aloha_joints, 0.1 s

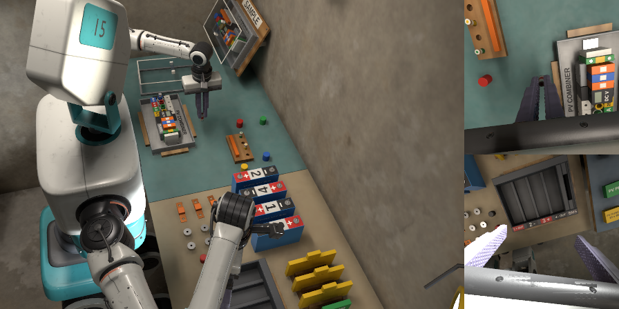R joints 101 80 -69 130 -66 113 -100, 289 -330 267, 0 0 -100, -42 -91 0, 128. L joints 73 73 -74 110 85 -91 -55, 413 373 104, 1 0 -100, -100 2 -1, 9. Torso joints 309. Base. Camera 114 -748 1187, 24 62 -75, 95 -30 6
[1.270, 1.278, -1.285, 1.913, 1.485, -1.586, -0.964, 0.07, 1.768, 1.405, -1.207, 2.274, -1.161, 1.964, -1.747, 1.00, 0.309, 0.000, 0.000, 0.000]

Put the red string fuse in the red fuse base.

[1.240, 1.448, -1.269, 1.968, 1.523, -1.557, -1.072, 0.00, 1.768, 1.404, -1.207, 2.275, -1.161, 1.965, -1.746, 1.00, 0.309, 0.000, 0.000, 0.000]
